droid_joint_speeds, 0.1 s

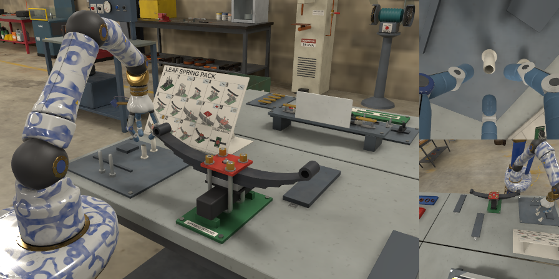R joints -19 36 7 85 -5 60 27, 535 208 954, -1 0 -100, 100 1 -1, 40, tips 0 -28 147, 24 14 147, -24 14 146. Torso joints 529. Base. Camera -306 -750 1441, 73 57 -38, 61 -79 -2

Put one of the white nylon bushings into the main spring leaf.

[-0.02, 0.13, -0.01, 0.05, -0.02, -0.18, 0.02, 0.72, 0.000, 0.000, 0.000, 0.000, 0.000, 0.000, 0.000, 0.000, 0.000, 0.000, 0.000, 0.000, 0.00]
